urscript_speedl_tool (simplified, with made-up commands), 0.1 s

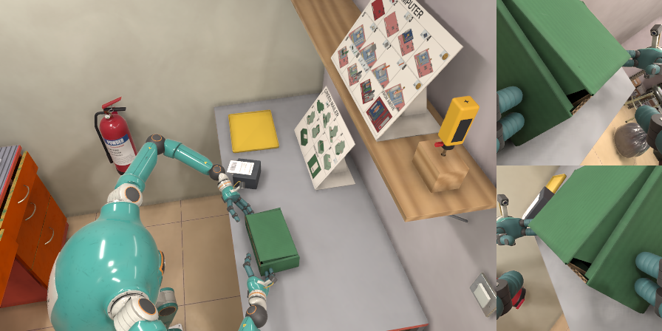R -28 1325 727, 4 31 95, 67 69 -26, 90, tips 0 -54 146, 12 53 147, -12 53 147. L -87 1327 947, 49 32 -81, -48 -68 -55, 90, tips 0 54 146, 12 -53 147, -12 -53 147. Base. Camera 1404, -4 73 68, 100 5 0

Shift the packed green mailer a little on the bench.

right: speedl(in_tool([0.008, 0.015, -0.068, 0.00, 0.00, 0.00]), a=5)
right: rq_move(85)
right: set_thumb([0.000, 0.000, 0.000])
right: set_index([0.000, 0.000, 0.000])
right: set_middle([0.000, 0.000, 0.000])
left: speedl(in_tool([0.008, -0.018, -0.060, 0.00, 0.00, 0.00]), a=5)
left: rq_move(85)
left: set_thumb([0.000, 0.000, 0.000])
left: set_index([0.000, 0.000, 0.000])
left: set_middle([0.000, 0.000, 0.000])
set_base([0.000, 0.000, 0.00])
